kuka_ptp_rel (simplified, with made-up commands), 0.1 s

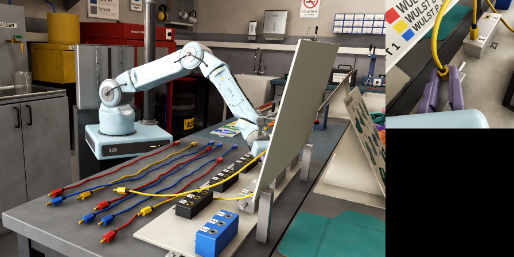R joints -38 61 -17 75 -109 38 -53, 779 254 69, 89 -25 -38, -27 -96 -1, 15. Torso joints 522. Camera 1506 -349 393, -87 43 -24, 43 90 4

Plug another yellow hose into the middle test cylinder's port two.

PTP_REL {A1 0.03, A2 0.09, A3 0.02, A4 -0.12, A5 0.07, A6 -0.01, A7 -0.08}
GRIP(0.5)
